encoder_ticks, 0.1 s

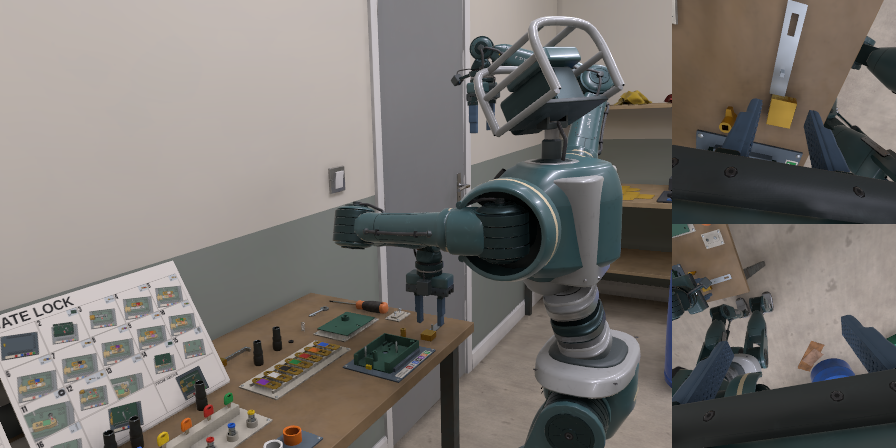R joints 7 139 21 90 -37 109 -163, 311 -358 505, 0 0 -100, 0 -100 0, 110. L joints 88 2 -108 100 84 -73 12, 335 -65 43, 0 0 -100, -100 -5 0, 44. Torso joints 438. Base. Camera -287 1182 595, 57 -79 -21, -82 -58 -5
2122,3632,2282,3076,1628,3291,189,110,3048,2073,824,3186,3009,1219,2185,44,438,0,0,2048

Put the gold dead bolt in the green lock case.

2121,3632,2282,3075,1628,3291,189,110,3032,2068,812,3173,2994,1230,2182,44,437,0,0,2048
